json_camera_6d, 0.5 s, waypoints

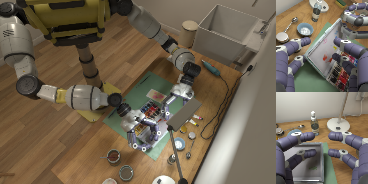R 79 308 970, 62 78 5, -70 58 -42, 38, tips 29 -32 211, 29 31 211, -29 31 210, -29 -31 210. L 228 171 1082, -34 94 9, -93 -32 -18, 72, tips 29 49 234, 29 -49 235, -29 -50 234, -29 49 235. Camera 1085, 3 -56 -82
{"right": {"position": [0.079, 0.308, 0.970], "rotation": [0.355, -0.226, -0.907, -0.700, 0.579, -0.418], "gripper": 0.038, "thumb": [0.029, -0.032, 0.211], "index": [0.029, 0.031, 0.211], "middle": [-0.029, 0.031, 0.210], "ring": [-0.029, -0.031, 0.210]}, "left": {"position": [0.228, 0.171, 1.082], "rotation": [0.143, 0.148, -0.979, -0.929, -0.322, -0.184], "gripper": 0.072, "thumb": [0.029, 0.049, 0.234], "index": [0.029, -0.049, 0.235], "middle": [-0.029, -0.050, 0.234], "ring": [-0.029, 0.049, 0.235]}}

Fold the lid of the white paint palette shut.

{"right": {"position": [0.043, 0.286, 0.929], "rotation": [0.368, -0.220, -0.903, -0.688, 0.589, -0.424], "gripper": 0.045, "thumb": [0.029, -0.035, 0.211], "index": [0.029, 0.035, 0.210], "middle": [-0.029, 0.035, 0.210], "ring": [-0.029, -0.035, 0.210]}, "left": {"position": [0.214, 0.145, 1.069], "rotation": [0.057, 0.127, -0.990, -0.933, -0.346, -0.098], "gripper": 0.073, "thumb": [0.029, 0.050, 0.235], "index": [0.029, -0.049, 0.235], "middle": [-0.029, -0.049, 0.235], "ring": [-0.029, 0.049, 0.234]}}
